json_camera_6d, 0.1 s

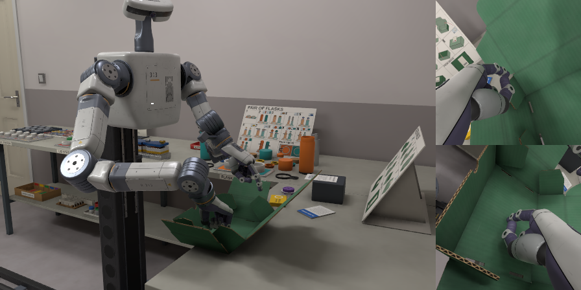R -18 258 1050, -5 99 14, 60 -8 79, 0, tips 33 78 95, 28 108 122, 6 40 64, -10 38 59, -22 37 54. L 76 129 1184, 5 98 18, -93 -2 37, 0, tips 33 -78 94, 29 -110 121, 6 -40 64, -10 -38 59, -22 -37 55. Base. Camera 1280, 0 -98 -20
{"right": {"position": [-0.018, 0.258, 1.050], "rotation": [-0.796, -0.120, 0.594, 0.604, -0.081, 0.793], "gripper": 0.000, "thumb": [0.033, 0.078, 0.095], "index": [0.028, 0.108, 0.122], "middle": [0.006, 0.040, 0.064], "ring": [-0.010, 0.038, 0.059], "little": [-0.022, 0.037, 0.054]}, "left": {"position": [0.076, 0.129, 1.184], "rotation": [-0.369, 0.182, -0.911, -0.928, -0.021, 0.372], "gripper": 0.000, "thumb": [0.033, -0.078, 0.094], "index": [0.029, -0.110, 0.121], "middle": [0.006, -0.040, 0.064], "ring": [-0.010, -0.038, 0.059], "little": [-0.022, -0.037, 0.055]}, "base": [0.000, 0.000, 0.000]}

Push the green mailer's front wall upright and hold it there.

{"right": {"position": [-0.021, 0.264, 1.049], "rotation": [-0.798, -0.119, 0.591, 0.600, -0.052, 0.799], "gripper": 0.000, "thumb": [0.032, 0.078, 0.095], "index": [0.028, 0.097, 0.126], "middle": [0.005, 0.040, 0.064], "ring": [-0.010, 0.037, 0.059], "little": [-0.022, 0.037, 0.054]}, "left": {"position": [0.079, 0.130, 1.181], "rotation": [-0.353, 0.188, -0.917, -0.935, -0.024, 0.355], "gripper": 0.000, "thumb": [0.032, -0.078, 0.095], "index": [0.029, -0.110, 0.121], "middle": [0.006, -0.040, 0.064], "ring": [-0.010, -0.038, 0.059], "little": [-0.021, -0.037, 0.055]}, "base": [0.000, 0.000, 0.000]}
